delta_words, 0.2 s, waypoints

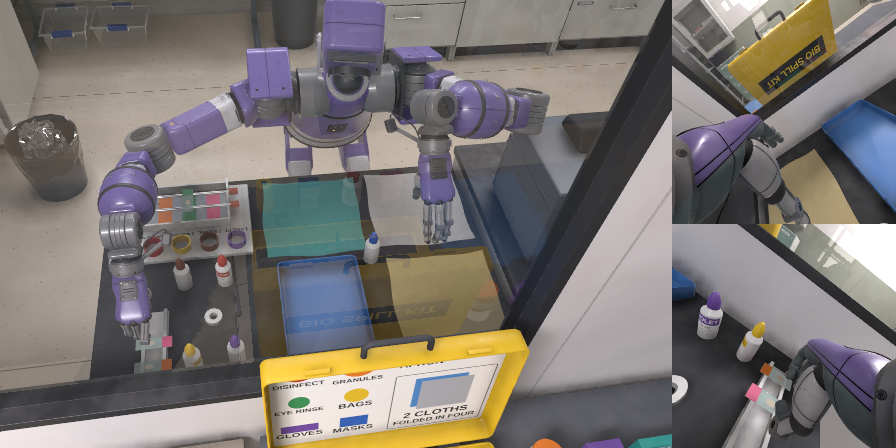R -339 1102 628, 2 100 -4, 17 -4 -98, 21, tips 17 22 107, 17 71 107, 6 44 74, -10 40 66. L 221 907 794, 0 100 0, -16 0 99, 96, tips 15 12 123, 21 -106 124, 4 -106 125, -13 -107 122. Base. Camera 1169, 4 76 64, 100 -5 0

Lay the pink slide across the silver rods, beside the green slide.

R right 1 down 26 near 3 tipaway 0 open 1m500500500r500500500 L right 0
